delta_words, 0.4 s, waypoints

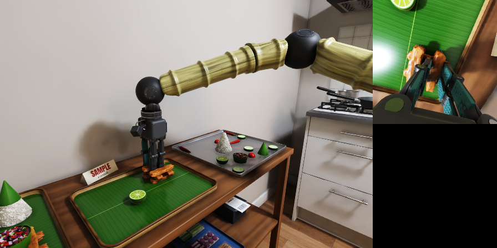R -109 295 624, 0 100 1, -69 -1 72, 25. Camera 1195, 0 26 97, 100 0 0

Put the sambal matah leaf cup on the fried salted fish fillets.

R up 8 open 10
